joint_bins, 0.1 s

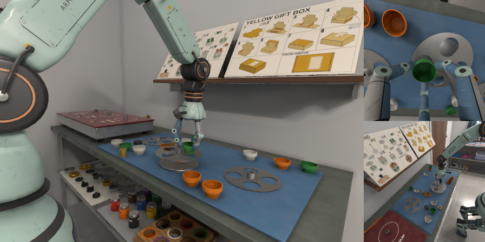R joints 4 19 110 5 42 -77, 435 -18 101, 0 5 -100, 34 94 4, 48, tips 0 -32 146, 28 16 146, -28 16 146. Torso joints 230. Base. Camera -63 -448 291, 72 68 -17, 69 -72 2

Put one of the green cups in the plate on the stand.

128 130 128 128 126 128 59 128 128 128 128 128 128 128 128 128 128 128 128 128
